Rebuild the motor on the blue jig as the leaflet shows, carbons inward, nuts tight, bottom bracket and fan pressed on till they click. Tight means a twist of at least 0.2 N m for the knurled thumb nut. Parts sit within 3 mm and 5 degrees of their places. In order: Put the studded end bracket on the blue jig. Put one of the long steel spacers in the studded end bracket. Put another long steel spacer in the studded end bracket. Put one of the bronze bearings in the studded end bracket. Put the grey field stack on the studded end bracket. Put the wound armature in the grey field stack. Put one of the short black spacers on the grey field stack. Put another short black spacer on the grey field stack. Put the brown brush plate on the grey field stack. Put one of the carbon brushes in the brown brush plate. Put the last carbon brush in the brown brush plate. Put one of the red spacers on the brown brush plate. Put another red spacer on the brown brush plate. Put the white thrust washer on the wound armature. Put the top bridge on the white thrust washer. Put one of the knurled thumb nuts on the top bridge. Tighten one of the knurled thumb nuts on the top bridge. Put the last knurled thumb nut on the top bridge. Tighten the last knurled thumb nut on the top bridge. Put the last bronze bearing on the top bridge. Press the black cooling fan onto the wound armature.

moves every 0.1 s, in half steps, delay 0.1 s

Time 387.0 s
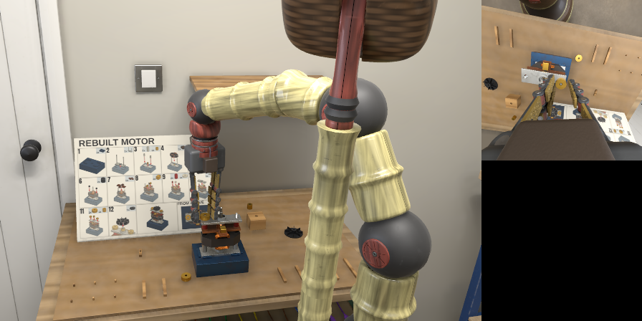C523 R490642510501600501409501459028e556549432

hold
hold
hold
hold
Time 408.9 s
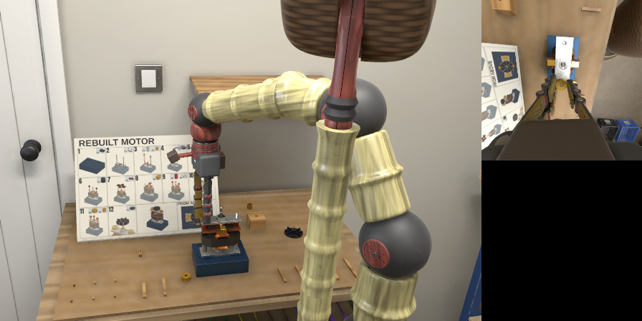C523 R490644510500600500531500405022e556549432

hold
hold
R502494497500500500510
R502494497500500500508
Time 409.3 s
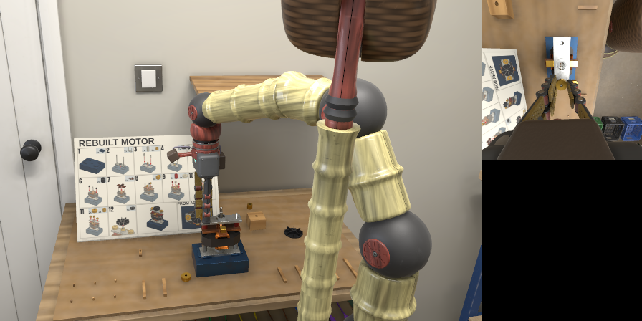C523 R490644510500600500526500403022e556549432

hold
hold
hold
hold
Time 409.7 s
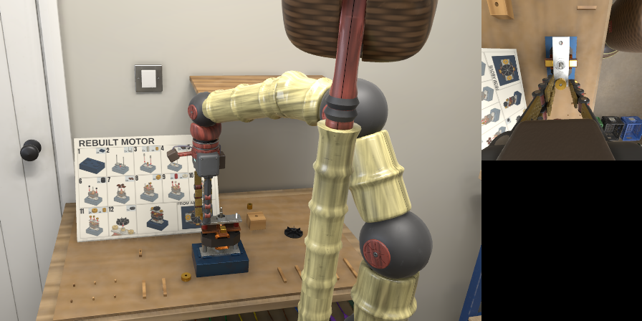C523 R490643510500600500526500403031e556549432

R503496500
R503492500
R503488500500492500500
R504490498500452500500
